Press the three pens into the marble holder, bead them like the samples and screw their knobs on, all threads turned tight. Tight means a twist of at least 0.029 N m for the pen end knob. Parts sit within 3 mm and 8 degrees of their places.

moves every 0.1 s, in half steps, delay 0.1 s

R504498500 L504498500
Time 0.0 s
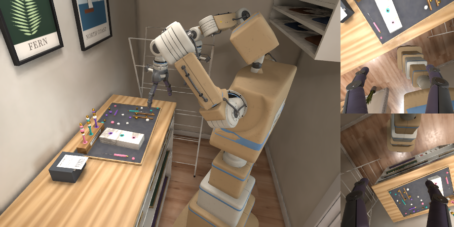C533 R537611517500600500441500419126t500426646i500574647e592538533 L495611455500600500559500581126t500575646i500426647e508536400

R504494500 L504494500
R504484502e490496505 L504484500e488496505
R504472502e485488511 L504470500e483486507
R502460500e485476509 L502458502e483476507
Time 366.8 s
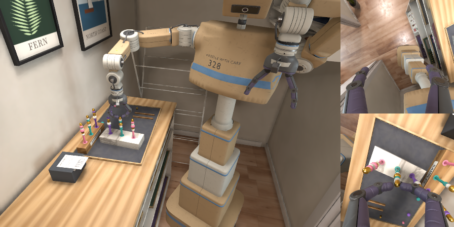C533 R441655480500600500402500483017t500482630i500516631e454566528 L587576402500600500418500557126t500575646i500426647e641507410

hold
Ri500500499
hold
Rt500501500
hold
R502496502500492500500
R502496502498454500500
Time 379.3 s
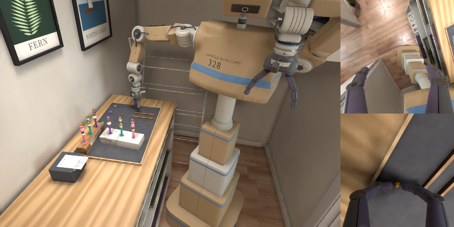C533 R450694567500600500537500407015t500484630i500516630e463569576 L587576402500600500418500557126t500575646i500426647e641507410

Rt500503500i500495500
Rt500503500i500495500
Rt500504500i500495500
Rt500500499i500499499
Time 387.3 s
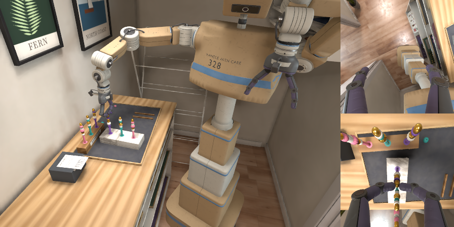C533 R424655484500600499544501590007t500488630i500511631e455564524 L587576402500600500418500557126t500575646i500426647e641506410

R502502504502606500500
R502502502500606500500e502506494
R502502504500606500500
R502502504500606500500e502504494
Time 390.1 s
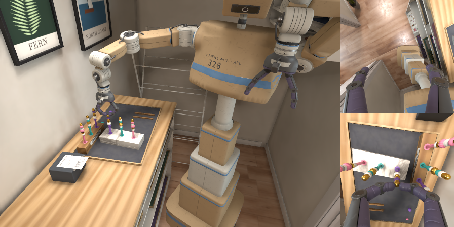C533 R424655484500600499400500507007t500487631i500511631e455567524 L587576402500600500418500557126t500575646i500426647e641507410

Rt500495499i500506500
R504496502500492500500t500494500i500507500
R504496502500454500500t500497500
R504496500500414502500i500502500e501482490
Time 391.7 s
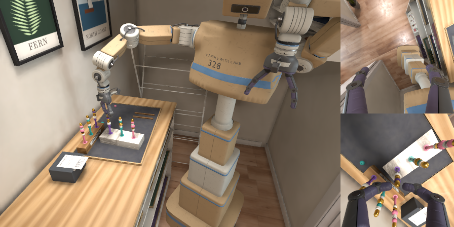C533 R424655484501600500575500434019t500482630i500518631e455559523 L587576402500600500418500557126t500575646i500426647e641507411

R504494500500392502500
R504500504500392502500e502510496
R504496500500390500500
R504498502500392500500e501504490
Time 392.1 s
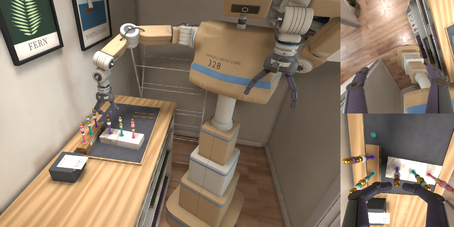C533 R424655484500600500599500511019t500482630i500518631e455559522 L587576402500600500418500557126t500575646i500426647e642506410

R504494500500392502500
R504496504500390502500e500500496
R504496502500392500500
R502496502500390500500e499506492
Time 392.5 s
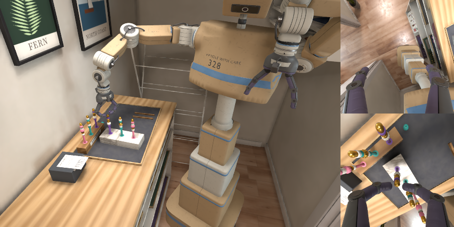C533 R424655484500600500560500580019t500482630i500518631e455559522 L587576402500600500418500557126t500575646i500426647e642506410

R504496500500392500500
R504498502500394500500e502508494
R504496502498390500500
R504496504500392500500e504502494
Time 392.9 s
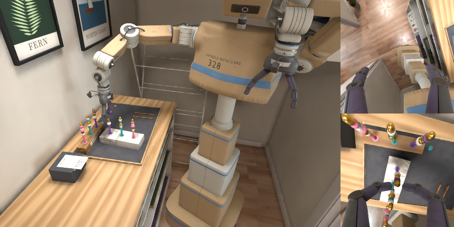C533 R424655484500600500482500598019t500482630i500518631e455559523 L587576402500600500418500557126t500575646i500426647e641507411

R504494500500392500500
R504498500500402500500
R504498502500436500500
hold
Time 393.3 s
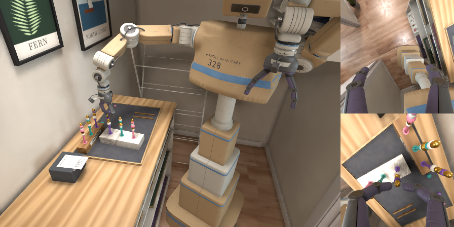C533 R424655484500600500423500563019t500482630i500518631e455558522 L587576402500600500418500557126t500575646i500426647e642506410

hold
R504496502500500500500
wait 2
Rt500506500i500495500
hold
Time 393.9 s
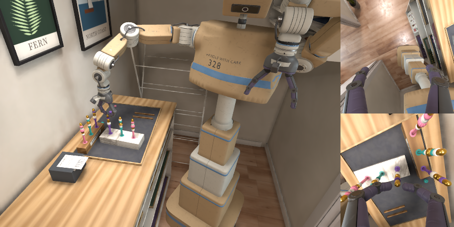C533 R424655484500600500417500555019t500482630i500517631e455558522 L587576402500600500418500557126t500575646i500426647e642506410

Ri500495500
Rt500503500i500495500
Rt500503500i500495500
Rt500503500i500499500
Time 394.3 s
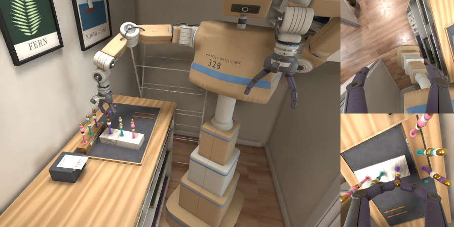C533 R424655484500600500417500556007t500488631i500512631e455558522 L587576402500600500418500557126t500575646i500426647e642506410

Rt500507494i500487491
Rt500515487i500475480
Rt500521481i500467469
Rt500521482i500467470
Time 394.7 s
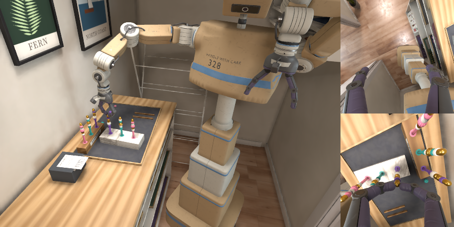C533 R424655484500600500417500556007t500489630i500512631e455558522 L587576402500600500418500557126t500575646i500426647e642506410

Rt500522482i500466469
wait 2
R502498502
R502500502
R504506502
R504514502
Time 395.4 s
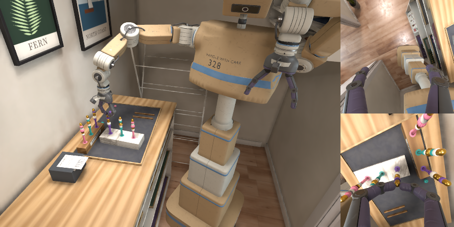C533 R424655484500600500417500556007t500489630i500512631e455558522 L587576402500600500418500557126t500575646i500426647e642506410

R504520502
R502526502500500500500
hold
Ri500465472
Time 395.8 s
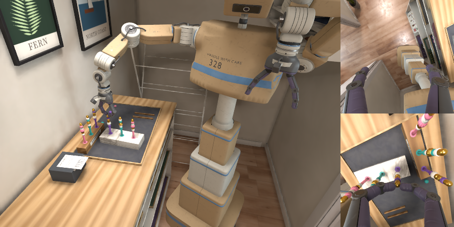C533 R424655484500600500417500556008t500489629i500513630e455559521 L588576401500600500418500557126t500575646i500426647e641506410

R502512504
R502500506
R500498504
hold
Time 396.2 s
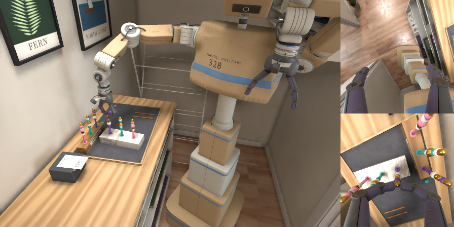C533 R424655484500600500417500556007t500488630i500512631e455558521 L587576401500600500418500557126t500575646i500426647e641506410

hold
hold
hold
R504502502500546500500
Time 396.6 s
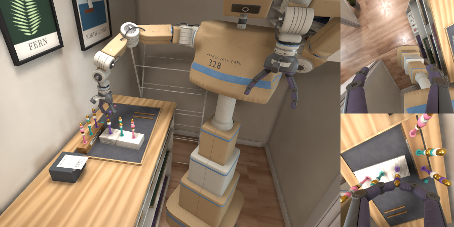C533 R424655484500600500417500556007t500488630i500512631e455558522 L587576402500600500418500557126t500575646i500426647e641506410

R504502502500592500500
R502502502500608500500
R502502502500608500500
R504502502500610500500
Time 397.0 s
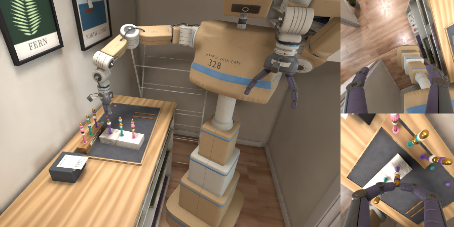C533 R424655484500600500468500595007t500488630i500512631e455561523 L587576402500600500418500557126t500575646i500426647e641506410

R502502502500610500500
R502502502500610500500
R502502502500612500500
R502500502500610500500
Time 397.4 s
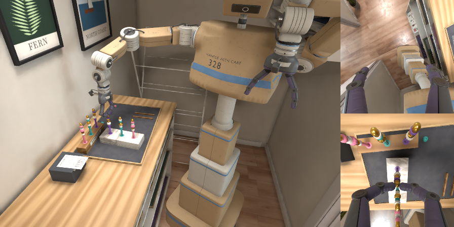C533 R424655484500600499547500588007t500488630i500512631e455564524 L587576402500600500418500557126t500575646i500426647e641506410

R502500504500610500500e502506494
R502502504500610500500
R504502502500612500500e499502490
R504500502500612500500
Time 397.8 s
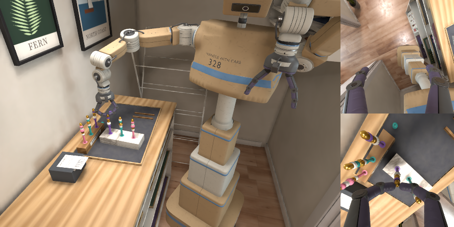C533 R424655484500600499597500524007t500488630i500512631e455565524 L587576401500600500418500557126t500575646i500426647e642506410

R502500504500608500500e499504492
R502502504500608498500
R504502502500610498500e503500490
R504500504500612500500
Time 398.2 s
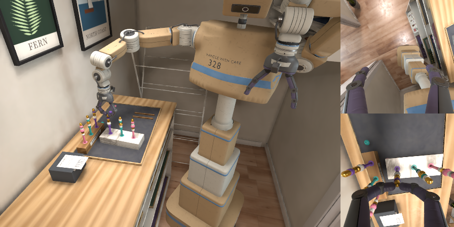C533 R424655484500600499584499446007t500488630i500512631e455565524 L587576402500600500418500557126t500575646i500426647e641506410

R504502504502612500500t500523481i500466469e503502490
R504502504500612500500
R504500502500608500500e502504494
R504500504500612500500e499500490
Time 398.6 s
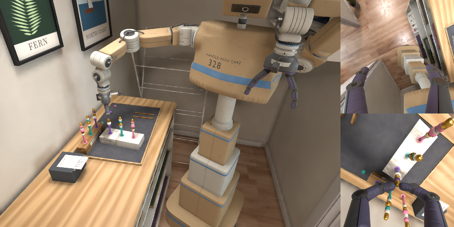C533 R424655484500600500516500401007t500488630i500511631e455565524 L587576401500600500418500557126t500575646i500426647e641506410

R504500502500610500500
R504500502500612500500e501504492
R504500502500608500500
R504500502500608500500e501502492
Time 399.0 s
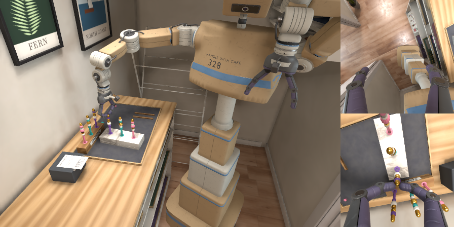C533 R424655484500600500439500421006t500488630i500511631e455566524 L587576402500600500418500557126t500575646i500426647e641506410

R504500502500612500500
R504500502500610500500
R504500502500604500500
R504500502500564500500
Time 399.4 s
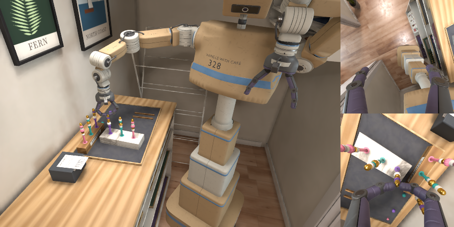C533 R424655484500600500400500491006t500488630i500511631e455567524 L587576402500600500418500557126t500575646i500426647e641506410

R504500502500524500500
hold
hold
R504498502t500518486i500472478
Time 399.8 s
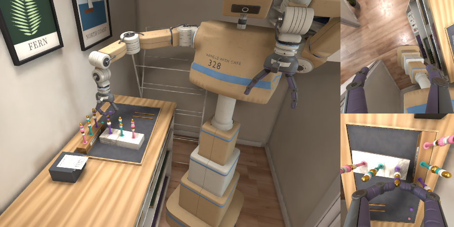C533 R424655484500600500401500511006t500488630i500511631e455568524 L587576402500600500418500557126t500575646i500426647e641506410

R504496502t500507496i500489494
Rt500499500i500501500
Rt500497500i500503500
Rt500495500i500506500
R504496500500492500500t500494500i500507500
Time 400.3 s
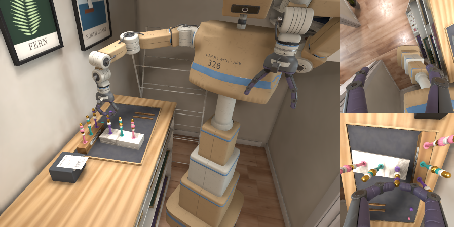C533 R424655484500600500401500511012t500485630i500514631e455568524 L587576402500600500418500557126t500575646i500426647e641506410

R504496502500454500500i500504500
R504496502500414502500t500499500e499480492
R504496502498394502500
R504496502500390500500
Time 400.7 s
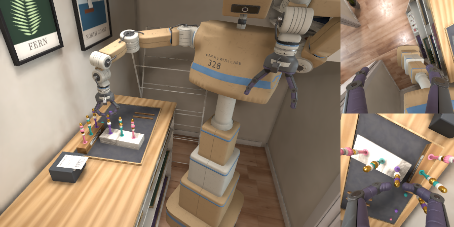C533 R424655484500600500409500458019t500482630i500517631e455565524 L587576402500600500418500557126t500575646i500426647e642506410

R504496502500392500500e503482488
R504496500500392500500i500500499
R504496502500392500500
R504496502500390500500
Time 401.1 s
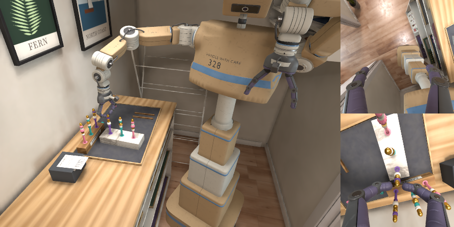C533 R424655484500600500469500405019t500482630i500517631e455561523 L587576402500600500418500557126t500575646i500426647e642506410

R504496502500390500500
R504496502500394500500
R504496502500390500500e501502492
R504496500498392500500
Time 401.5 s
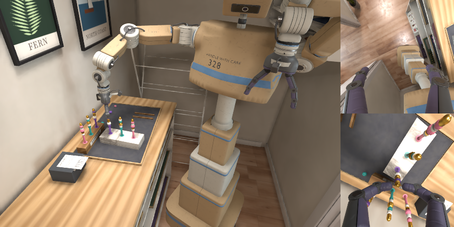C533 R424655484500600500550500413019t500482630i500517630e455559522 L587576402500600500418500557126t500575646i500426647e642506410

R504496502500392500500e501504492
R504494502500390500500
R504498502500390500500e501506492
R504498500498392500500
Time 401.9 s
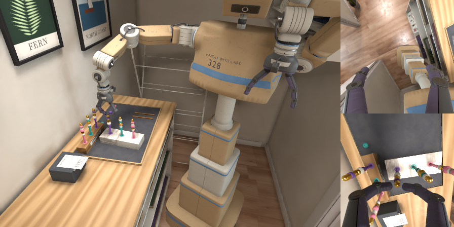C533 R424655484501600500598499478019t500482630i500517630e455559522 L587576402500600500418500557126t500575646i500426647e641507411

R504496502500392500500e501506492
R502494502500392502500
R504496502498390502500e502502494
R504496500498392500500 Le496498494
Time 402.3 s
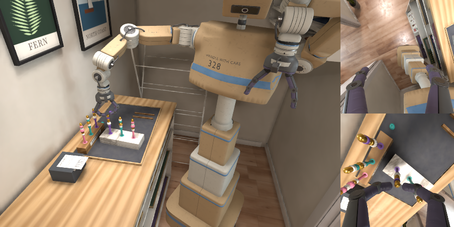C533 R424655484500600500588500548019t500482630i500517630e455559522 L587576402500600500418500557126t500575646i500426647e641507411

R504498502500392500500e503506492
R504498502500392502500
R502494502500392502500e501496492
R504496502500390500500e501504490
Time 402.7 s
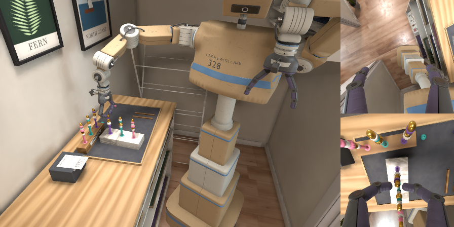C533 R424655484500600500524500597019t500482630i500517630e455559523 L587576402500600500418500557126t500575646i500426647e642506410

R504496502500392500500e502510494
R504496502500392500500
R504496502500390500500
R504496500498400500500
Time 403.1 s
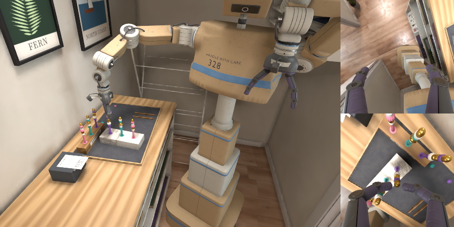C533 R424655484500600500437500578019t500482630i500517630e455558522 L587576402500600500418500557126t500575646i500426647e642506410

R504496502500436500500
hold
hold
hold
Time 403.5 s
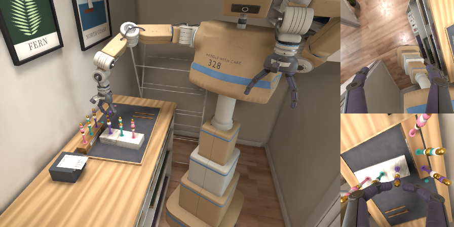C533 R424655484500600500418500557019t500482630i500517630e455557522 L587576402500600500418500557126t500575646i500426647e642506410

Rt500505499i500495500
hold
hold
Rt500503500i500495500
Ri500495500
